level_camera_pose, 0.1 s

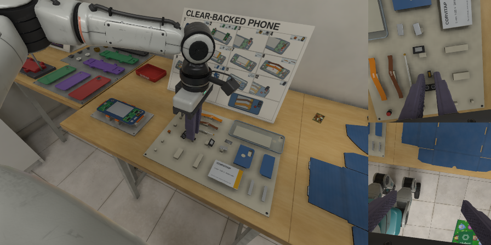R 367 88 -39, 0 100 0, 88 0 -47, 128. L 25 397 345, 0 100 0, -47 0 -88, 18. Base. Head 28 46. Camera 1287, 0 72 70, 100 0 0
R592522240500600500588500453128 L506599336500600500453500412018 B500500500 E500500

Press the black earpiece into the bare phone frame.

L506601336500600500453500412018
